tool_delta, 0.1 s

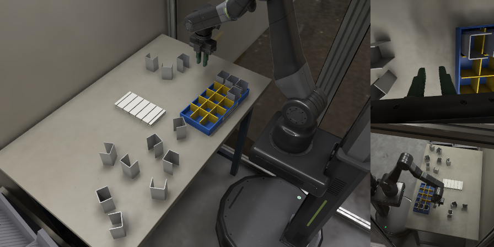R 78 839 1103, 0 100 -1, 78 -1 -62, 24. Base. Camera 960, 0 75 66, 100 0 0

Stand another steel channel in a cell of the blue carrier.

R511436502501500500500 B500500500
